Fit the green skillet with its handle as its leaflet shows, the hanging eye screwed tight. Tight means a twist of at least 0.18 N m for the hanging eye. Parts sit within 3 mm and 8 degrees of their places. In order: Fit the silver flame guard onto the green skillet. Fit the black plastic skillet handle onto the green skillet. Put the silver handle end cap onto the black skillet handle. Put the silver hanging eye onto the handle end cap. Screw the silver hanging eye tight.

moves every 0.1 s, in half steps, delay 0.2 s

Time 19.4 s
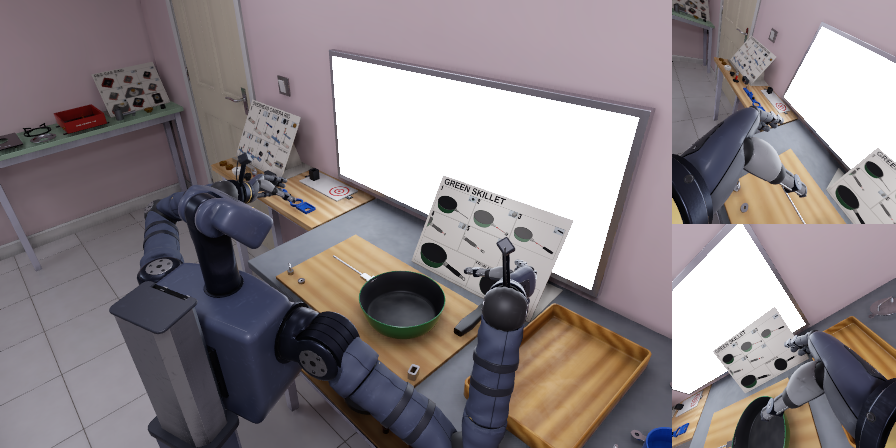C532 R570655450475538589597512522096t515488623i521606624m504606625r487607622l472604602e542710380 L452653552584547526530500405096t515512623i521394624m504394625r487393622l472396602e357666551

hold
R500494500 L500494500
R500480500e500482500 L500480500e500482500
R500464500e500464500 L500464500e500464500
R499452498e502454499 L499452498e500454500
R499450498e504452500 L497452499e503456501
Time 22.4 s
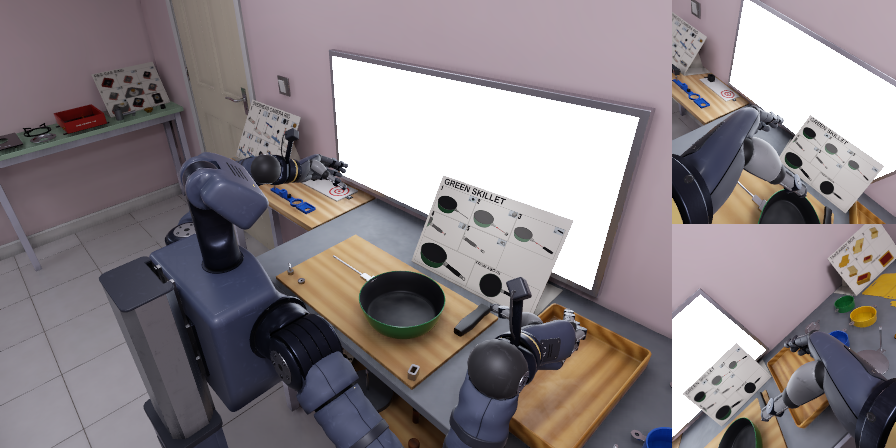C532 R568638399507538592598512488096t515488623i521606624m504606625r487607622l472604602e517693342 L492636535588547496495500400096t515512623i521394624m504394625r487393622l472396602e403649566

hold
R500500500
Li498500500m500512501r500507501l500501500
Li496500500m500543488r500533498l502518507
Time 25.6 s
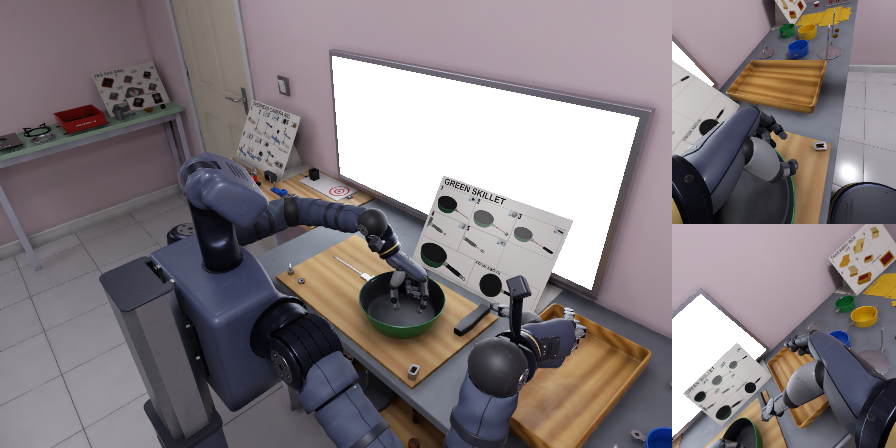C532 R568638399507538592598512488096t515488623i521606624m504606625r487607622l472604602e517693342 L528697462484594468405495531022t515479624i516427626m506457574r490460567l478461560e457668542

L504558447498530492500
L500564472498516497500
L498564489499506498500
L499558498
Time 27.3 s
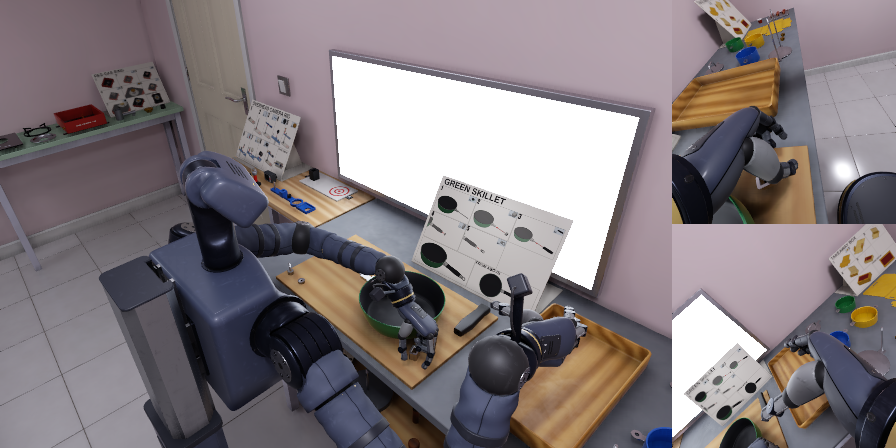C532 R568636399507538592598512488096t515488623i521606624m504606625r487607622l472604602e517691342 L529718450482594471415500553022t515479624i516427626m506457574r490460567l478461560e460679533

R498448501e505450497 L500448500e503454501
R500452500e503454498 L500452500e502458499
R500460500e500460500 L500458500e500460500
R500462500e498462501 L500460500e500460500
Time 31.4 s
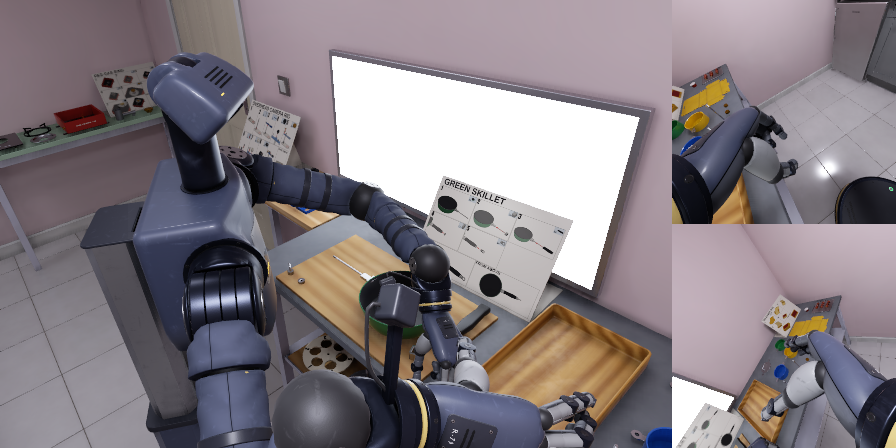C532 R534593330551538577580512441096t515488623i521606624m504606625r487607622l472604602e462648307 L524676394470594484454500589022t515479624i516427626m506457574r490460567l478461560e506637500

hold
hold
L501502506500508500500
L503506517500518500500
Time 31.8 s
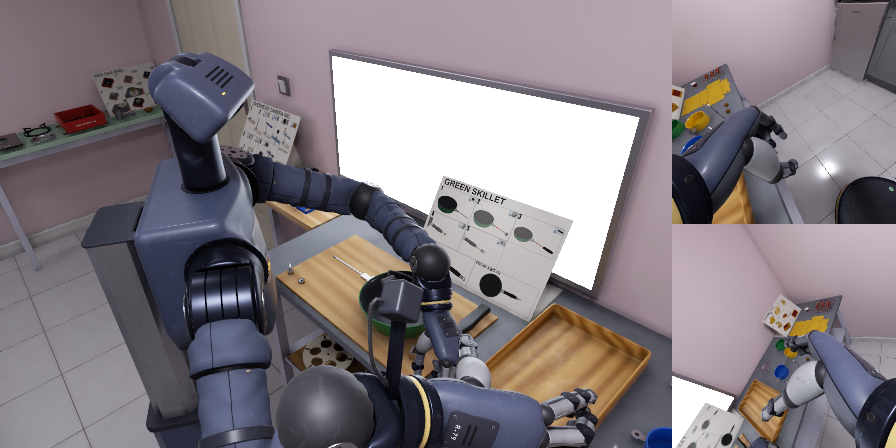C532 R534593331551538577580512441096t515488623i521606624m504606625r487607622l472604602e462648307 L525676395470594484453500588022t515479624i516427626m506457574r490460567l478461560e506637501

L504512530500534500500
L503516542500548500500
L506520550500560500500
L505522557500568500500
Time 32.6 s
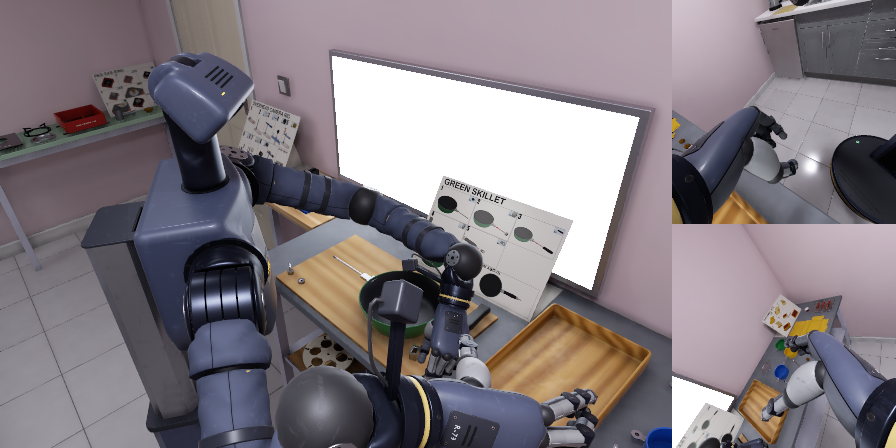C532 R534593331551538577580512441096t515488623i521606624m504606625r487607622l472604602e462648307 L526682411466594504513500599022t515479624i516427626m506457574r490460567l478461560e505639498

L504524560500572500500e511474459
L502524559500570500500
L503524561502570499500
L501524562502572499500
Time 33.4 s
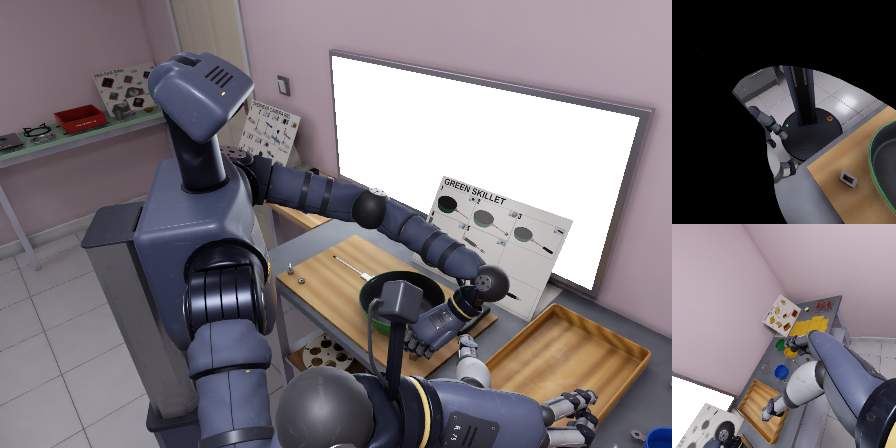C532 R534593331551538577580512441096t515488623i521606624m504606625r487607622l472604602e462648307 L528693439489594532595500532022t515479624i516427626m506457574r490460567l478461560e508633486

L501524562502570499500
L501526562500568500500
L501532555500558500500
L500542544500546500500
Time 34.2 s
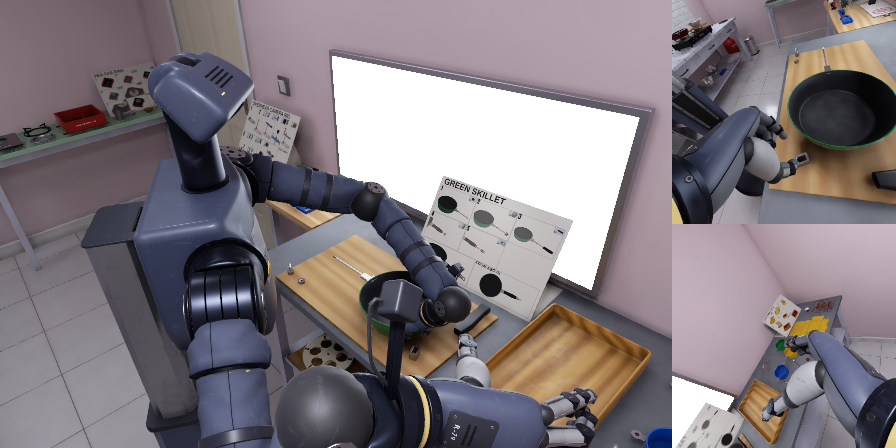C532 R534593331551538577580512441096t515488623i521606624m504606625r487607622l472604602e462648307 L529707461516594530588500453022t515479624i516427626m506457574r490460567l478461560e507636494

L499542498499500498500e484532488
L498526501e488524495
L500512500
hold
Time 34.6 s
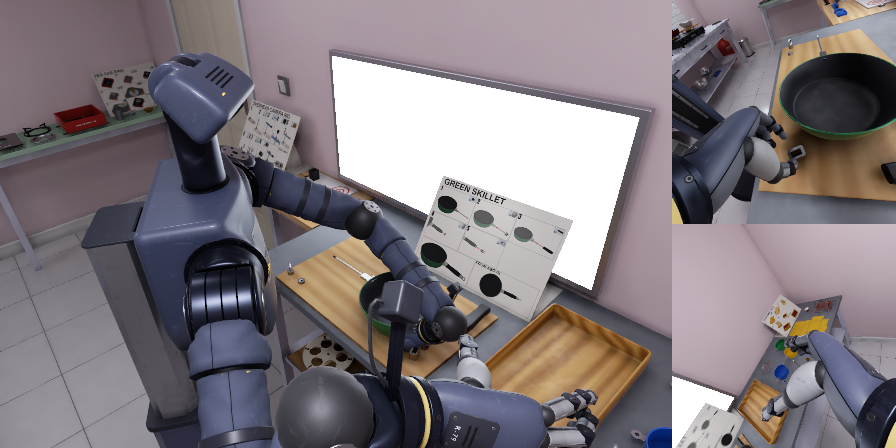C532 R534593331551538577580512441096t515488623i521606624m504606625r487607622l472604602e462648307 L529719461517594530587500451022t515479624i516427626m506457574r490460567l478461560e502646491

hold
hold
hold
hold
L502504503
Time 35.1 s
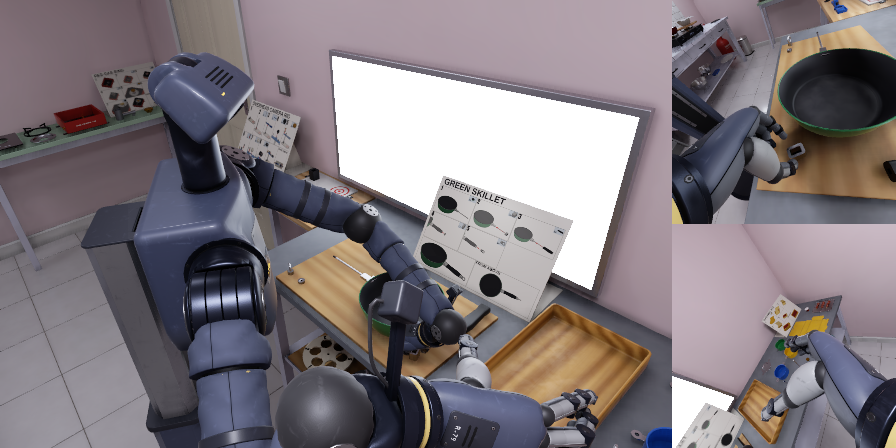C532 R534593331551538577580512441096t515488623i521606624m504606625r487607622l472604602e462648307 L529720461517594530587500451022t515479624i516427626m506457574r490460567l478461560e502647491

L503510505500498500500
L504518507
L507524508500498500500
L506526506
L503524505
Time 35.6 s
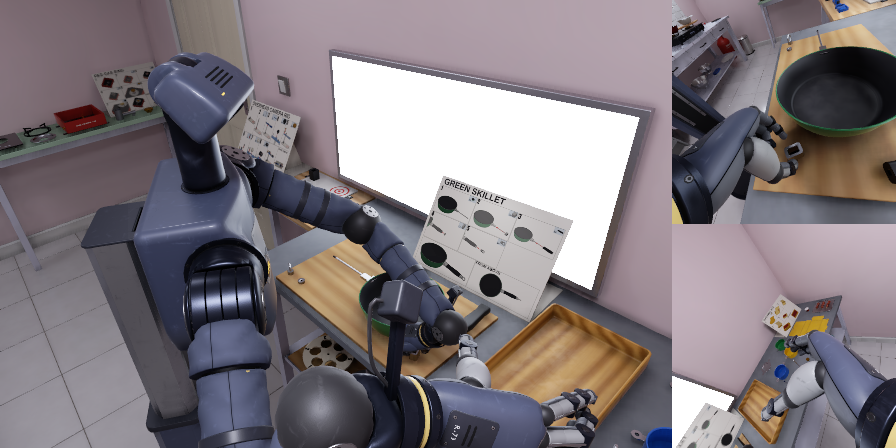C532 R534593331551538577580512441096t515488623i521606624m504606625r487607622l472604602e462648307 L530723462516594530588500452022t515479624i516427626m506457574r490460567l478461560e501648489

L502518503
L501510502
L500504500
hold
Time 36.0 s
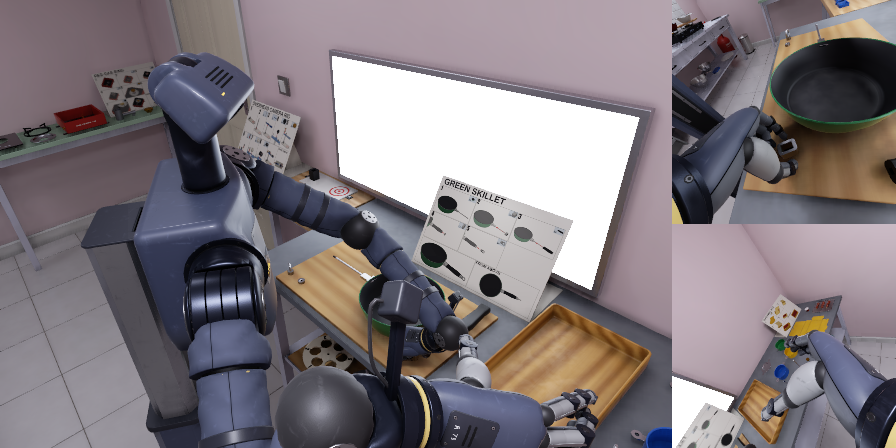C532 R534593331551538577580512441096t515488623i521606624m504606625r487607622l472604602e462648307 L531728463516594530588500452022t515479624i516427626m506457574r490460567l478461560e501650488

hold
Lt500496500i500506499
hold
Lt500496501i500506500
Lt500497500i500504500
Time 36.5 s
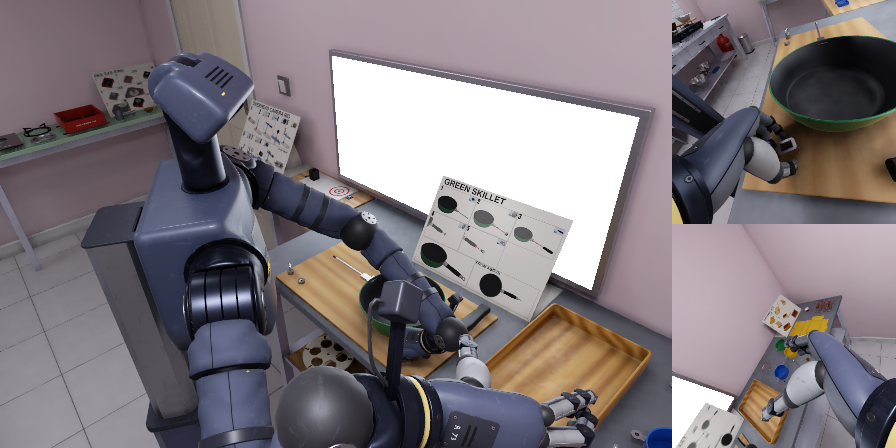C532 R534593331551538577580512441096t515488623i521606624m504606625r487607622l472604602e462648307 L531728463516594530588500452022t515479624i516428626m506457574r490460567l478461560e501650488

Lt500496500i500504500
Lt500495500i500505500
hold
Lt500496500i500505500
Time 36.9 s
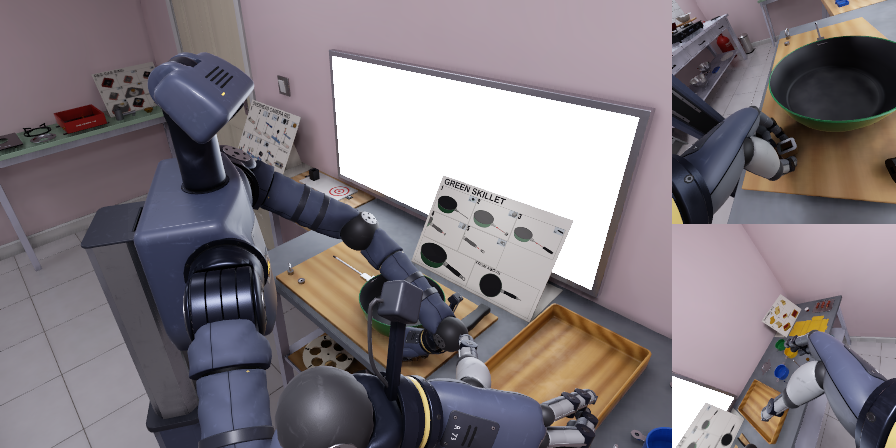C532 R534593331551538577580512441096t515488623i521606624m504606625r487607622l472604602e462648307 L531728463516594530588500452012t515473624i516435625m506457574r490460567l478461560e501650488

Lt500499500i500502500
Lt500494498i500506498m500500499r500500498l501500499
Lt500489497i501510497m500500497r500500497l501500497
Lt501487496i502512496
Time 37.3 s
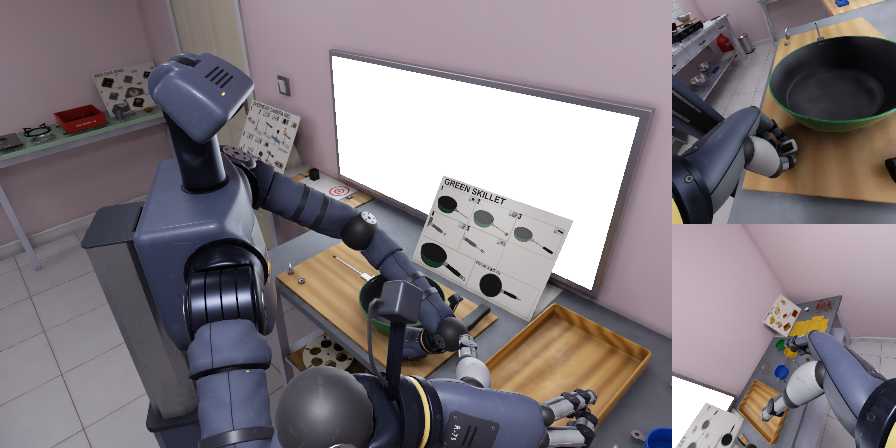C532 R534593331551538577580512441096t515488623i521606624m504606625r487607622l472604602e462648307 L531728463516594530588500452009t515471625i516438626m506457574r490460567l478461560e501650488

Lm500500497r500500497l501500497
Lt501487496i502513496m500500497r500500497l501500497
Lm500500497
Lm500500497r500500497l500500498
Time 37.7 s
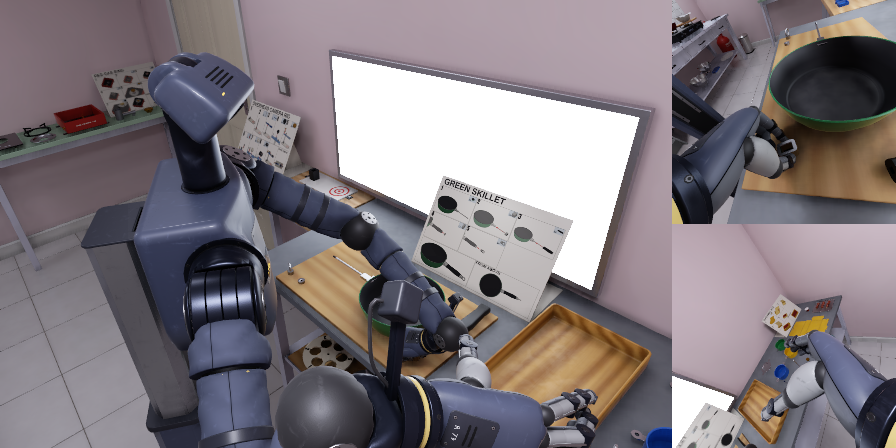C532 R534593331551538577580512441096t515488623i521606624m504606625r487607622l472604602e462648307 L531728463516594530588500452007t515469624i516439625m506456571r490460562l479461556e501650488

Lm500500497r500500497l500500498
hold
L500494500m500500497r500499497l500499498
L500484500
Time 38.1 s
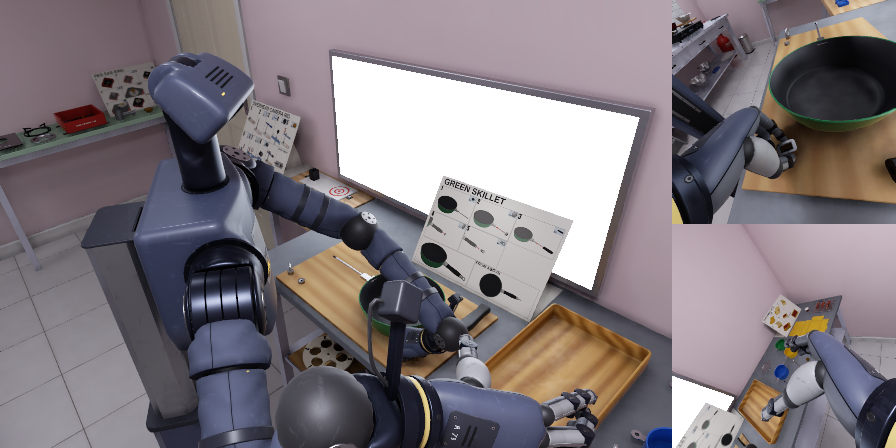C532 R534593331551538577580512441096t515488623i521606624m504606625r487607622l472604602e462648307 L531728463516594530588500452007t515470624i515439625m506456568r490460559l479461554e501650488

L500466500m500500497
L498448501
L498426504m500499498r499499499l500499499e520458535
L496412509498500497500e529434546
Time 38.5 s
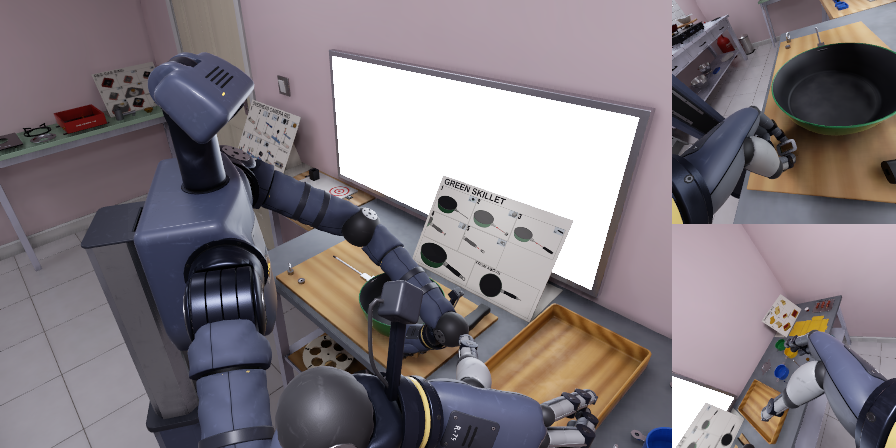C532 R534593331551538577580512441096t515488623i521606624m504606625r487607622l472604602e462648307 L531723463516594530588500452007t515469624i515439625m507456564r490459557l479460552e501648489

L485416527495502491500e520434574
L472430548491504484500r500498499l500499499
L458452575486506476500
L447474593480508470500
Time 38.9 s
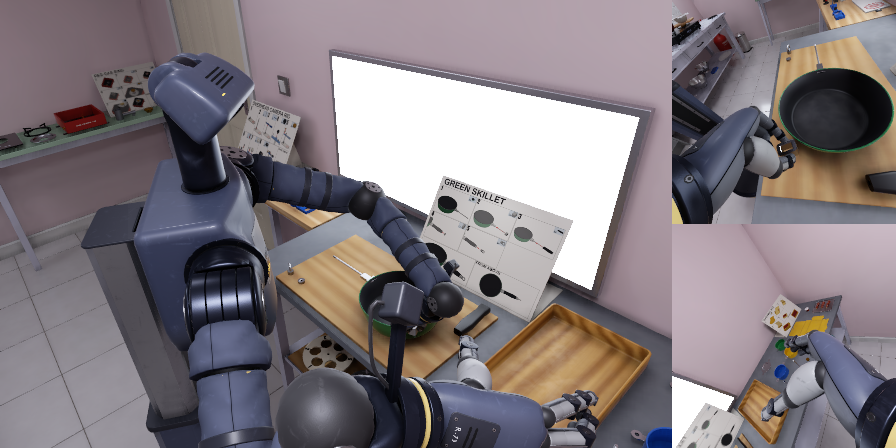C532 R534593330551538577580512441096t515488623i521606624m504606625r487607622l472604602e462648307 L528704468524594526586492450008t515469624i515439625m507455563r490458556l478458551e505635507

L438488605478510466500
L434494610477512465500
L434498610475512464500
L434502610473510465500
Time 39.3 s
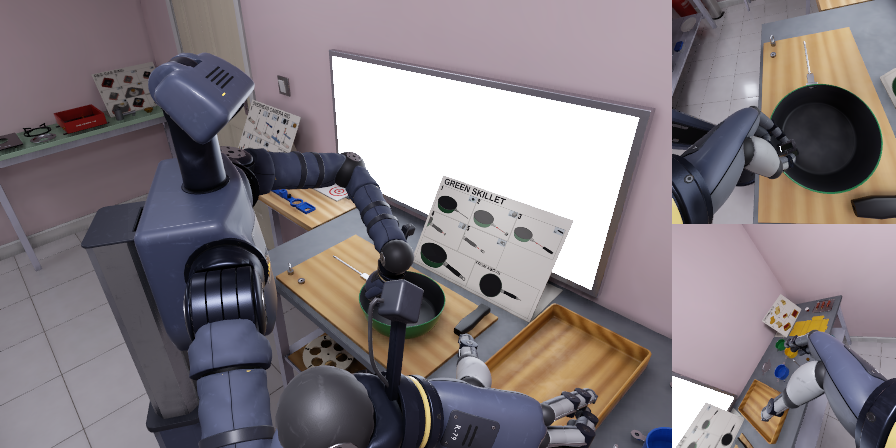C532 R534593331551538577580512441096t515488623i521606624m504606625r487607622l472604602e462648307 L517700490548587509577463448008t515469624i515439625m507455563r490457556l478458551e490629540

L436506609474510467500
L438508605475510468500
L440512604475510468500
L441514606473510469500
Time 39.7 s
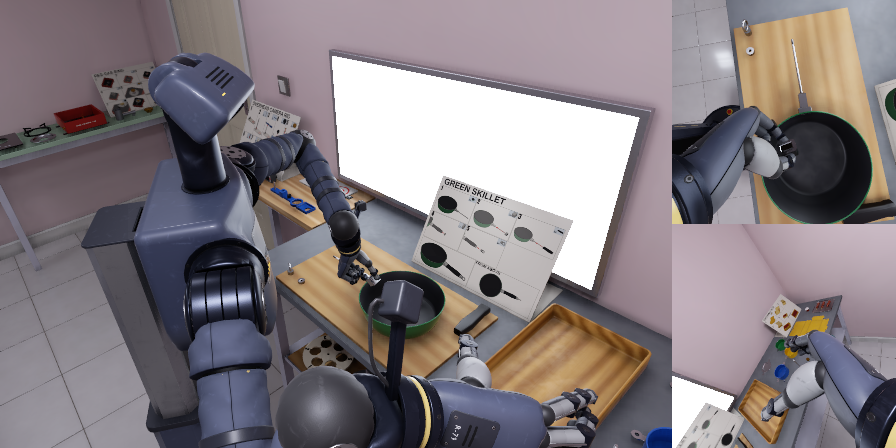C532 R534593331551538577580512441096t515488623i521606624m504606625r487607622l472604602e462648307 L504701512569572488560435453008t515469624i515439625m507455563r490457556l478458551e452622566

L441516606472510468500
L439516607472510468500
L446514598474510471500
L458512580478508478500
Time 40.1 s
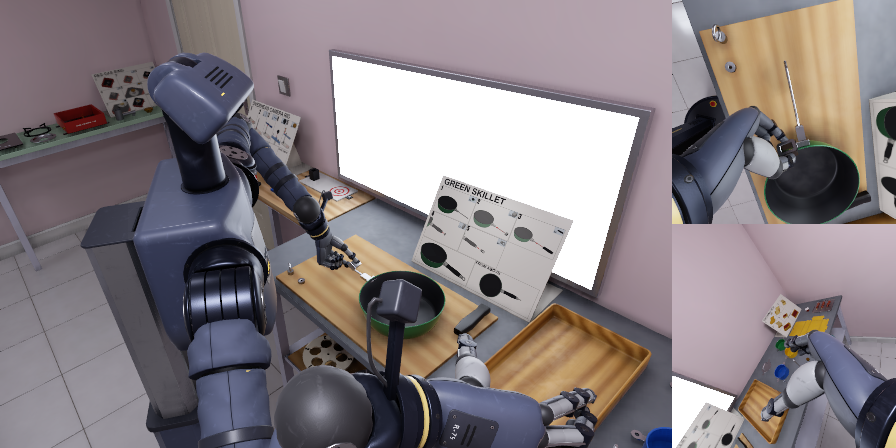C532 R534593331551538577580512441096t515488623i521606624m504606625r487607622l472604602e462648307 L494703530581552472541417463008t515469624i515439625m507455563r490457556l478458551e419611570

L470510564481506483500
L473508557484506484500
L467512567482506480500
L458522584475508477500
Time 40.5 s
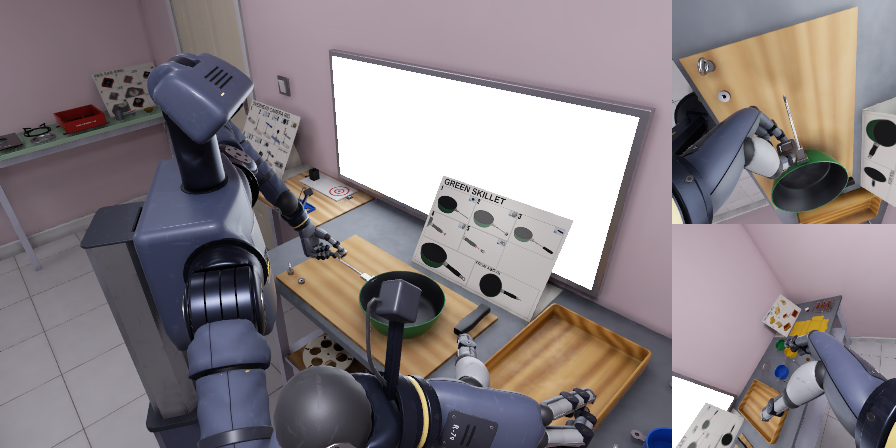C532 R534593331551538577580512441096t515488623i521606624m504606625r487607622l472604602e462648307 L484705547586532460524406476008t515469624i515439625m507455563r490457556l478458551e405600566

L453536587472508475500
L457550578473508477500
L470554561478506482500
L487548533487504489500
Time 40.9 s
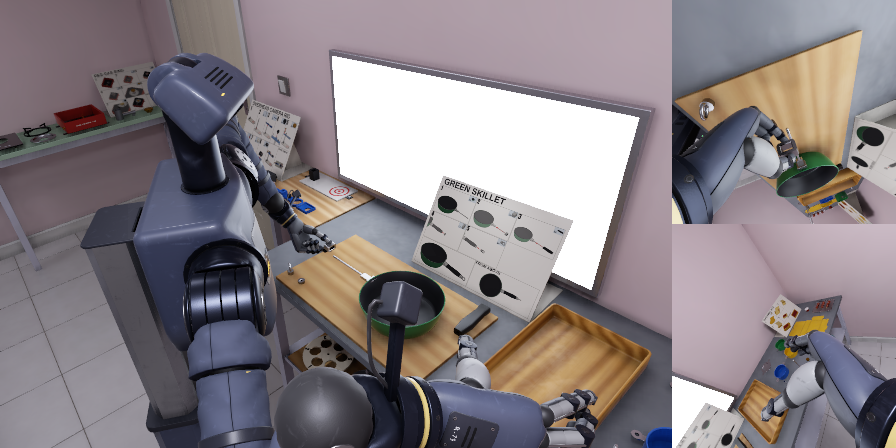C532 R534593331551538577580512441096t515488623i521606624m504606625r487607622l472604602e462648307 L474711565587509451506400493008t515469624i515439625m507455563r490457556l478458551e413607569

L499534510493502492500
L502520496
L503508494
hold
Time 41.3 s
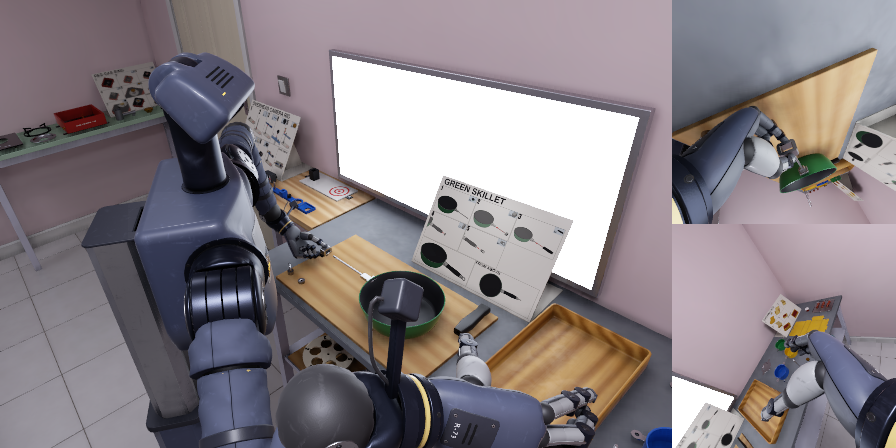C532 R534593331551538577580512441096t515488623i521606624m504606625r487607622l472604602e462648307 L473719569586500448500400500008t515469624i515439625m507455563r490457556l478458551e419618569

hold
hold
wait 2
L503500498499500503500
L509502492500500504500
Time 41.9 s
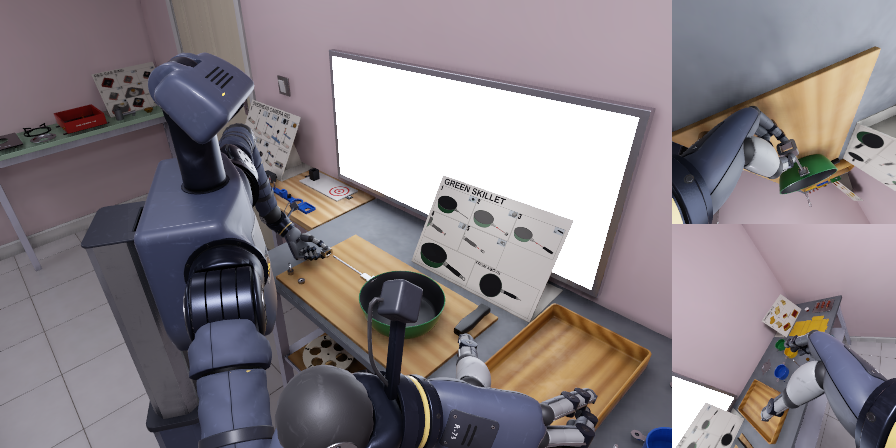C532 R534593331551538577580512441096t515488623i521606624m504606625r487607622l472604602e462648307 L473719568586500448500400500008t515469624i515439625m507455563r490457556l478458551e420619569

L520502482501500506500
L529500470501500506500
L540500456
L543500447
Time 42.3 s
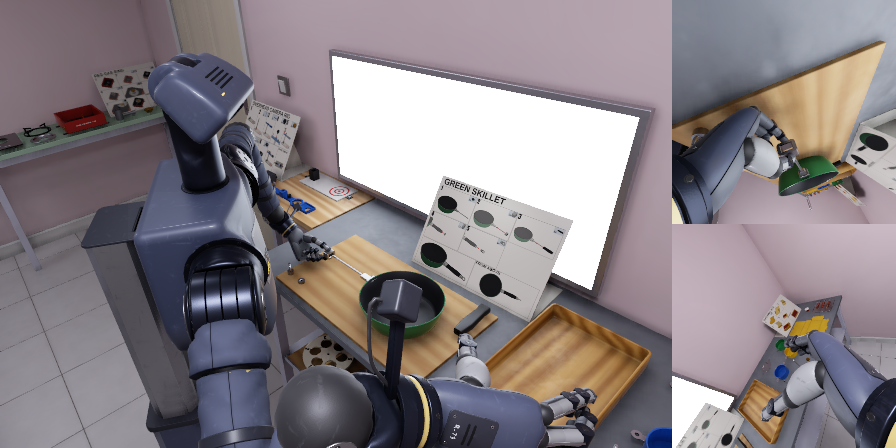C532 R534593331551538577580512441096t515488623i521606624m504606625r487607622l472604602e462648307 L477720564586504449504400500008t515469624i515439625m507455563r490457556l478458551e420617569

L547498441
L548498440
L547500438
L547500441
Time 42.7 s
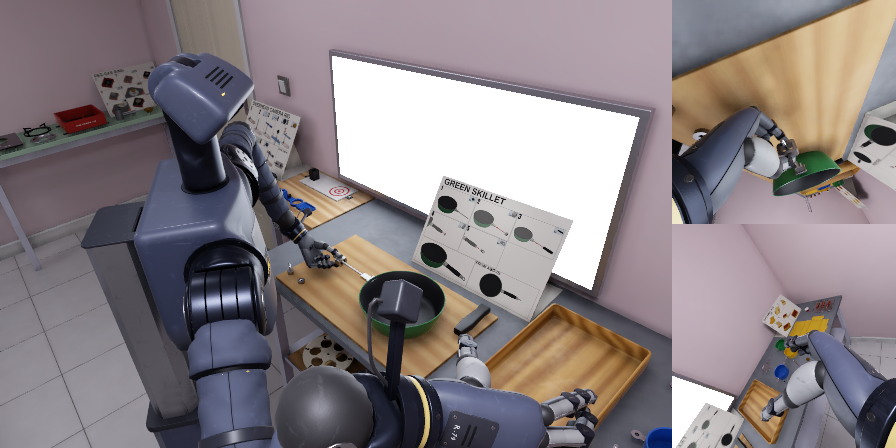C532 R534593331551538577580512441096t515488623i521606624m504606625r487607622l472604602e462648307 L486720554586504449504400499008t515469624i515439625m507455563r490457556l478458551e420617569

L544500445
L538500450
L530500460
L523500468
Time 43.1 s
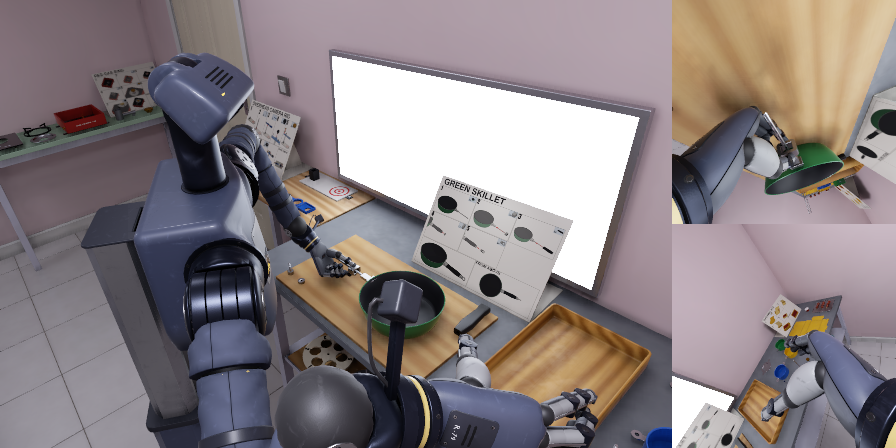C532 R534593331551538577580512441096t515488623i521606624m504606625r487607622l472604602e462648307 L496720542586504449504400499008t515469624i515439625m507455563r490457556l478458551e423620569

L520500475
L519500477
L518500478
L515500482
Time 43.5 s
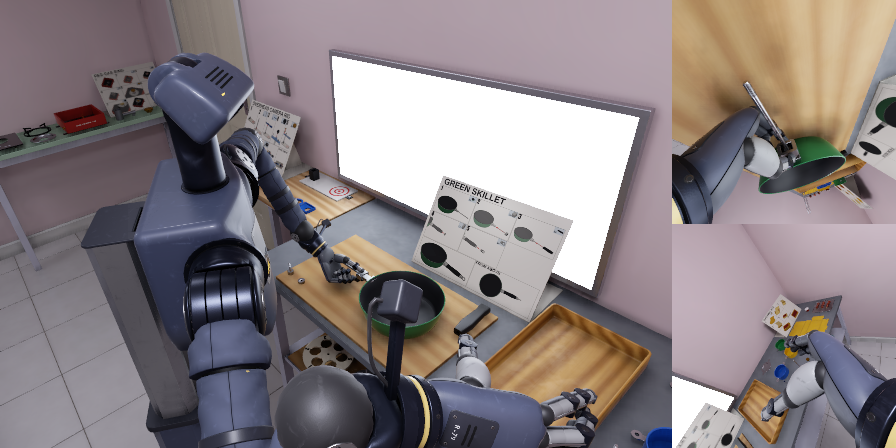C532 R534593331551538577580512441096t515488623i521606624m504606625r487607622l472604602e462648307 L501720534586504448504400499008t515469624i515439625m507455563r490457556l478458551e425623569

L507500489
L503498494
Lt501488497i502514495
L502500499
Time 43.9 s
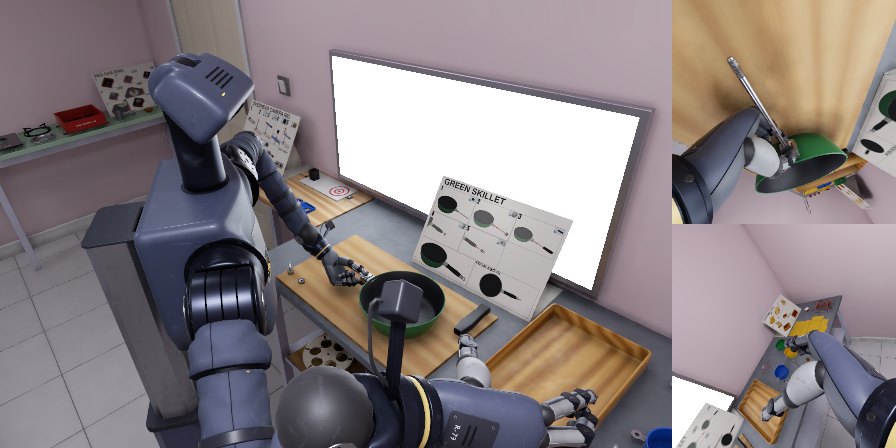C532 R534593331551538577580512441096t515488623i521606624m504606625r487607622l472604602e462648307 L504720531586504449505400499008t515469624i515439625m507455563r490457556l478458551e425625568

hold
hold
hold
hold
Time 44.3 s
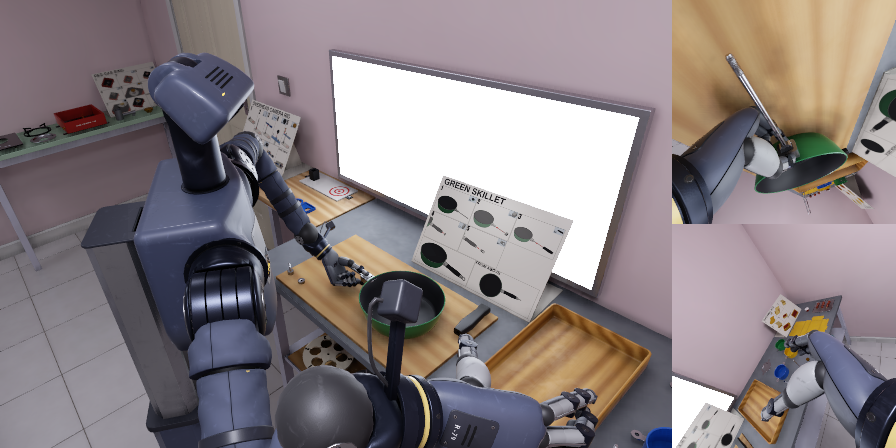C532 R534593331551538577580512441096t515488623i521606624m504606625r487607622l472604602e462648307 L504720531586504449505400499008t515470624i515439625m507455563r490457556l478458551e425625568

Le487504498
hold
Le482508497
hold
Le484510496
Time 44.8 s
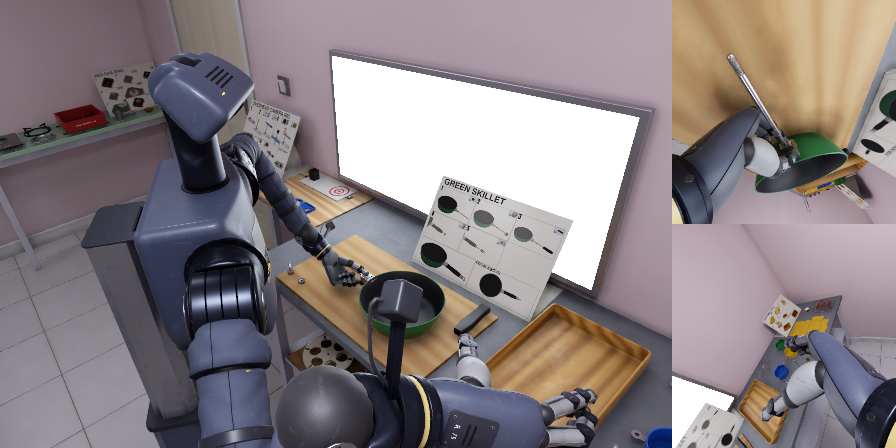C532 R534593331551538577580512441096t515488623i521606624m504606625r487607622l472604602e462648307 L504720531586504448504400499008t515470624i515439625m507455563r490457556l478458551e422626568

hold
Le484510496
hold
Le489506497
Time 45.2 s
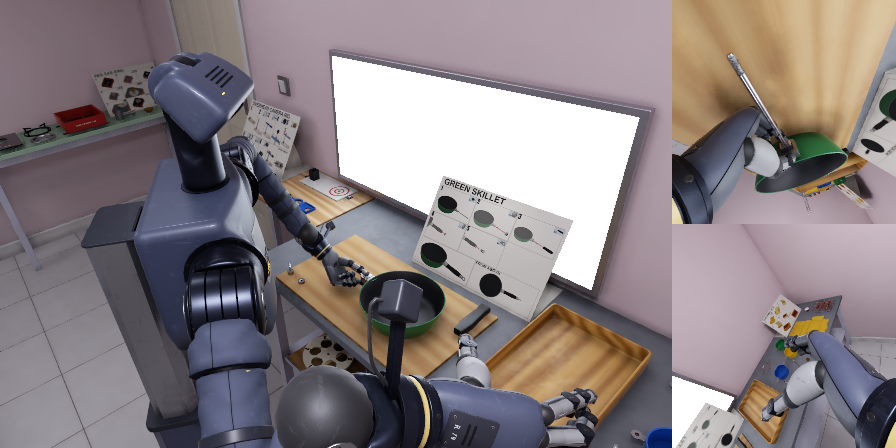C532 R534593331551538577580512441096t515488623i521606624m504606625r487607622l472604602e462648307 L504720531586504448504400499008t515470624i515439625m507455563r490457556l478458551e419628567

hold
hold
Lt502488497i502513496
Lt501494499i501506499
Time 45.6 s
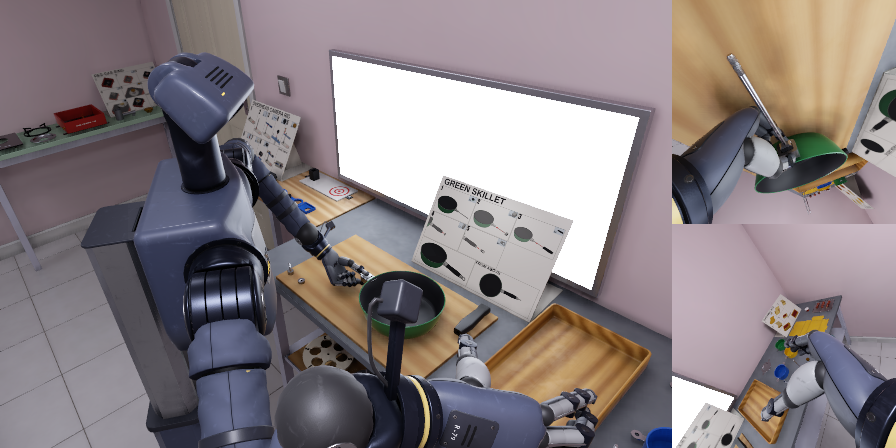C532 R534593331551538577580512441096t515488623i521606624m504606625r487607622l472604602e462648307 L504720531586504449504400499008t515470624i515439625m507455563r490457556l478458551e418629567

Lt500501500i500499500
Lt500502500i500499500
Lt500503500i500498500
Lt500504500i500497500
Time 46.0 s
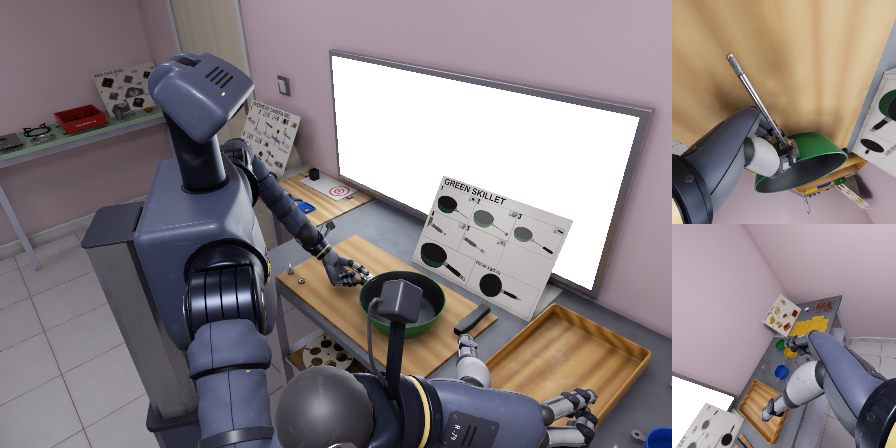C532 R534593331551538577580512441096t515488623i521606624m504606625r487607622l472604602e462648307 L504720531586504449504400499010t515471624i515437626m507455563r490457556l478458551e418629567

Lt500508500i500490500m500501503r500502502l500501502
Lt500512500i500486500m500502504r500501504l500501503
Lm500502507r500502507l501502506
Lm500501507l501501503
